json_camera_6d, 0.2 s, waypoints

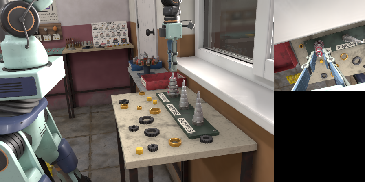R 155 -110 1143, 6 95 30, 16 29 -94, 24. Base. Camera 1206, -6 -95 -30
{"arm": {"position": [0.155, -0.110, 1.143], "rotation": [0.985, -0.106, 0.139, 0.164, 0.289, -0.943], "gripper": 0.024}, "base": [0.000, 0.000, 0.000]}

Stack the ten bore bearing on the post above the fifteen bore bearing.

{"arm": {"position": [0.156, -0.097, 1.148], "rotation": [0.985, -0.108, 0.138, 0.164, 0.291, -0.943], "gripper": 0.013}, "base": [0.000, 0.000, 0.000]}
